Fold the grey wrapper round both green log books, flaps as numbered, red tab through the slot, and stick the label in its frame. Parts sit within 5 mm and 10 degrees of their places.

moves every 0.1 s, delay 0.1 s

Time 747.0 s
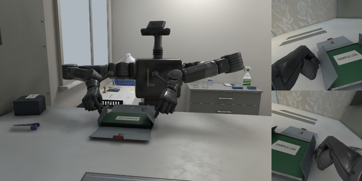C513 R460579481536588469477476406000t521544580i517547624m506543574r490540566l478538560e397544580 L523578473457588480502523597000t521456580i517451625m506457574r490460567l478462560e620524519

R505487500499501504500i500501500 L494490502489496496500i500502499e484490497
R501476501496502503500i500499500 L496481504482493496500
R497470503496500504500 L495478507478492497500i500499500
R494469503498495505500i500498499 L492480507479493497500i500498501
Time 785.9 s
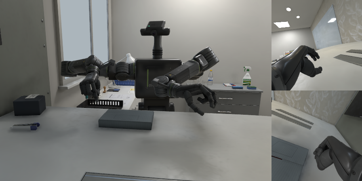C513 R456562480524591467478472407000t521544580i518548625m506543575r490540566l478539559e398539577 L565557430543562434430569518030t515476624i524431625m506431625r490460566l478461559e586520514

L519497482492483499500e470537497
L512498491495490499500e480524500
L506498497
hold
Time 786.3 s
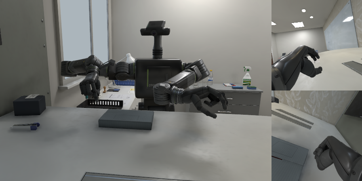C513 R456562479524591467478472407000t521544580i518548625m506543575r490540566l478539559e398539577 L571557423557555439429570497030t515476624i524431625m506431625r490460566l478461559e576534512

hold
hold
hold
B500500497
B500500492
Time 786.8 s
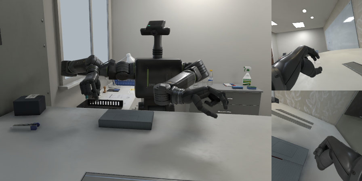C513 R456562480524591467478472407000t521544580i518548625m506543575r490540566l478539559e398539577 L571557423557554439429571497030t515476624i524431625m506431625r490460566l478461559e575535512

B500500484
B500500477
B500500469
B500500463
